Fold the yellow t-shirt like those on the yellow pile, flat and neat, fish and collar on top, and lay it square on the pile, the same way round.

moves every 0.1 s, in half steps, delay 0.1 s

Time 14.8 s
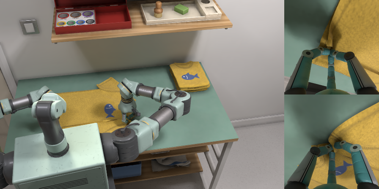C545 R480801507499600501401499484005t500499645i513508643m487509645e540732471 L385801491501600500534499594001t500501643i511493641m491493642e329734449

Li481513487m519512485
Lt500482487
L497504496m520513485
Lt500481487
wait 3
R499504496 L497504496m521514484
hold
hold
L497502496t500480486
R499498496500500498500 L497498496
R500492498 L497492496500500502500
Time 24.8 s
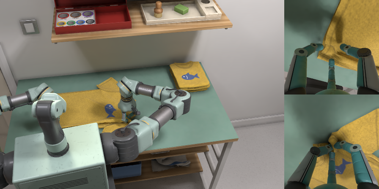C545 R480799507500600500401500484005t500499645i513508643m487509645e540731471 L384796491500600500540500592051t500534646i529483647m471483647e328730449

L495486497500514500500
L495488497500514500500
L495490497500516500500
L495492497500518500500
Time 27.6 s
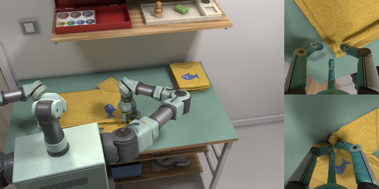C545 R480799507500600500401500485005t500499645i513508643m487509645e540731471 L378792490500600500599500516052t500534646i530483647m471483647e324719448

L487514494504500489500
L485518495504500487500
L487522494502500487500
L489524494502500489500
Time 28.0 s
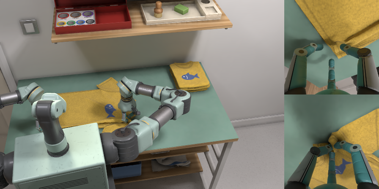C545 R480799507500600500401500485005t500499645i513508643m487509645e540731471 L377795490506600501599494516052t500534646i530483647m471483647e320722445

L493522497
L495518497501500496500
hold
hold
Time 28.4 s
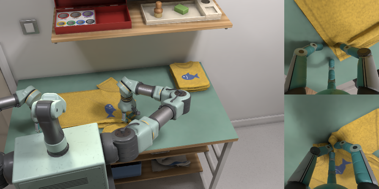C545 R480799507500600500401500485005t500499645i513508643m487509645e540731471 L376799489510599502598490516052t500534646i530483647m471483647e318725443

hold
L500498498
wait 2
L500500498
L500502498
L500506498
L502506498
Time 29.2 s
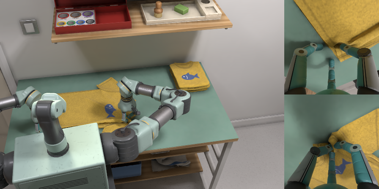C545 R480799507500600500401500485005t500499645i513508643m487509645e540731471 L376800489510599502598489516052t500534646i530483647m471483647e318726442

L502506498
L502506498
hold
R500498498
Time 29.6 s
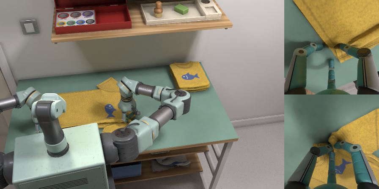C545 R480799506500600500401500485005t500499645i513508643m487509645e540731471 L376800489510599502598490516052t500534646i529483646m471483646e318727443

hold
L500504498
hold
Lm500501500
Lm500501501
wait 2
L502502498t500495500i496502500m504502500
L506502497
L508502499t500495500i496502500
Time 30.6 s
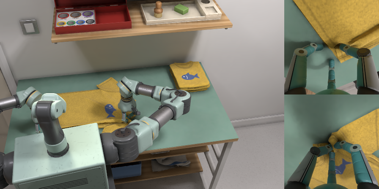C545 R480799506500600500401500484005t500499645i513508643m487509645e540732471 L376800490510599502598490516049t500531646i528484646m471483646e318727443

L510504498t500495500i496502500m504503500
L510502500t500495500i496502500
L512502500t500495500i496502500m499502500
L512502500t500495500i496502500
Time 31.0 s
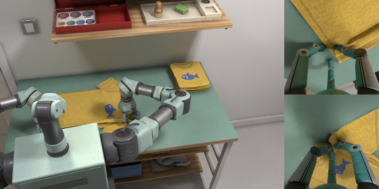C545 R480799506500600500401500484005t500499645i513508643m487509645e540731471 L377800489510600501598490516042t500526646i524486646m472481646e319727443

L510502500t500495500i496502500
L510502498t500495500i496503500
L510502498t500495500i496503500m498502501
L512502498t500495500i496503500
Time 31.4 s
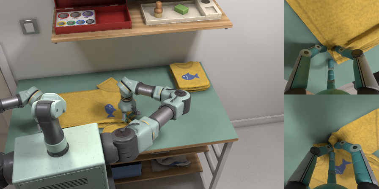C545 R480799506500600500401500485005t500499645i513508643m487509645e540731471 L378800490510600502598490516034t500519646i519489646m472480646e320727444

L512502498t500495500i496503500
L512504500t500495500i496503500
L512502500t500495500i496502500
L512502498t500495500i495502500
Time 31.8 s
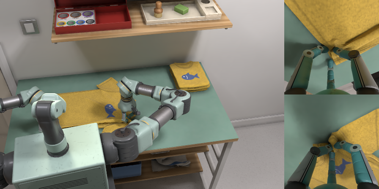C545 R480799506500600500401500485005t500499645i513508643m487509645e540731471 L380800490510600502598490516027t500513647i515492647m472479646e321727445

L512504498t500495500i495503500m497504501
L512502498t500495500i495503500
L512502498t500495500i495503500
L510504498t500495499i495504499
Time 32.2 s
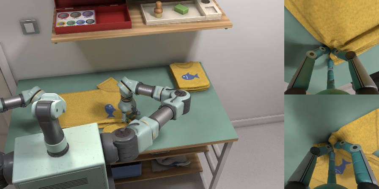C545 R480799506500600500401500485005t500499645i513507643m487509645e540731471 L382800491510600502598490516020t500507647i510493648m472479646e322727446

Lt500494499i494505499
L505504495t500496499i498504498m500502500
L503504495t500489494i486511491m513509496
Lt500480487i475519480m526515489
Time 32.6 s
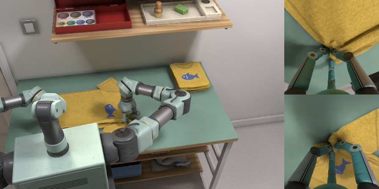C545 R480799506500600500401500485005t500499645i513507643m487509645e540731471 L382800491510599502598490516019t500504648i509491648m470482647e323727446

Lt500474481i468523471m531518483
Li468524472m521513487
Lm514509491
Lt500477484m515508492
